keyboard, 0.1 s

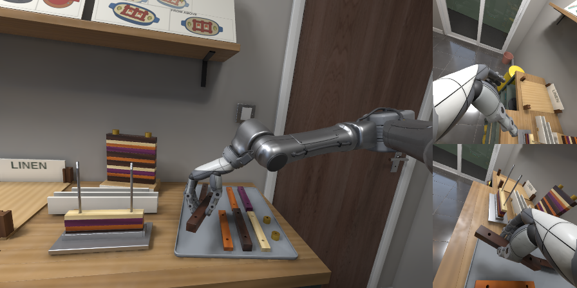R -14 284 490, -4 99 -12, -97 -1 24, 19, tips 16 32 134, 24 67 135, 7 68 135, -12 67 131. L -369 15 164, -12 59 80, 86 -33 38, 104, tips 9 10 133, 25 -112 135, 7 -113 135, -11 -113 131. Base. Camera 386, 2 21 98, 100 -9 0

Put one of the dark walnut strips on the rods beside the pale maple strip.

R> a15 r16 s6 e4 x15
